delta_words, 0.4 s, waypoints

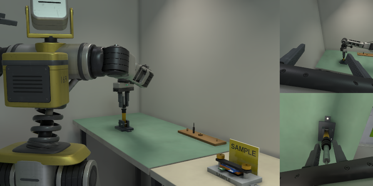R -86 254 1544, 0 100 0, -67 0 -74, 33. L -563 -160 1286, 66 8 75, 69 34 -64, 110. Base. Camera 1188, 0 12 99, 100 0 0

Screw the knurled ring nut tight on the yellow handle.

R right 0 ccw 52 L right 0 B500500500
